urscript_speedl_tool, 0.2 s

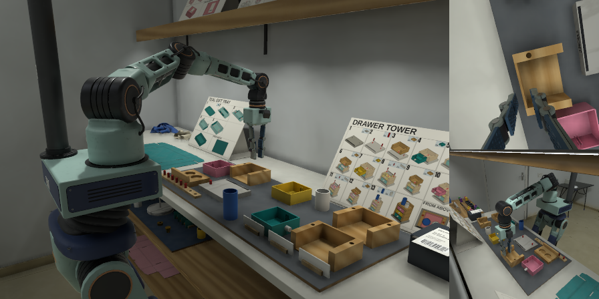R 125 360 1376, 0 100 -1, -82 0 -58, 26. Base. Camera 466, 0 24 97, 100 1 0

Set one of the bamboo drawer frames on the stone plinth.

speedl(in_tool([-0.009, -0.014, 0.042, 0.00, 0.01, 0.08]), a=5)
rq_move(207)
set_base([0.000, 0.000, 0.00])
